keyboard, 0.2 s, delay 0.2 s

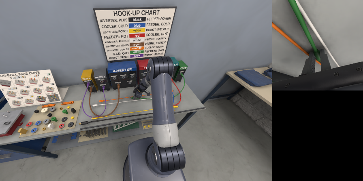R -18 701 539, -42 91 3, -8 -1 -100, 15. Base. Head -8 48. Camera 718, 0 74 67, 100 0 0

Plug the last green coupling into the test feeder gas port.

> d9 r26 s6 e1 x15
